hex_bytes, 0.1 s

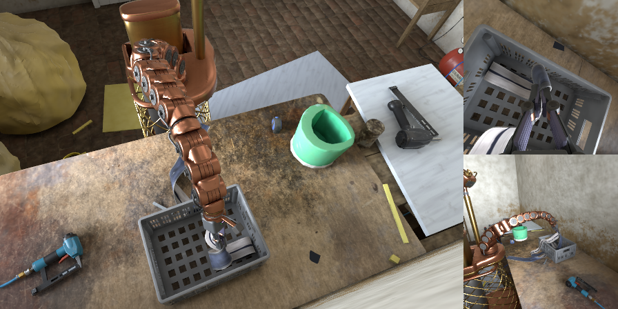R 9 989 230, 17 85 -50, -62 -30 -72, 2. Camera 1236, 4 87 50, 100 -4 0

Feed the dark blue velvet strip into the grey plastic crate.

7807BD8BA8247C880FFFF
